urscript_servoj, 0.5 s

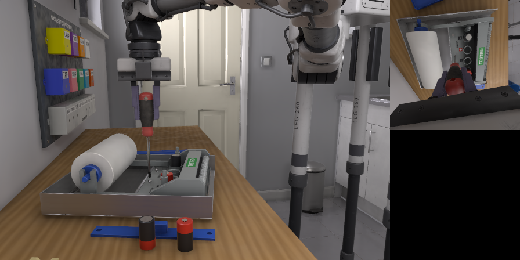R joints -46 107 82 120 71 89 39, 631 -113 182, -1 0 -100, -92 40 1, 31. Torso joints 675. Base. Camera 861 565 278, -45 -87 -19, -89 46 -1
servoj([-0.8110, 1.8604, 1.4294, 2.0881, 1.2427, 1.5459, 0.6841])
rq_move(184)
set_torso([0.675])
set_base([0.000, 0.000, 0.0000])

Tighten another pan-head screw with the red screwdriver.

servoj([-0.8171, 1.8919, 1.4487, 2.0933, 1.2205, 1.5124, -0.4634])
rq_move(207)
set_base([0.000, 0.000, -0.0001])
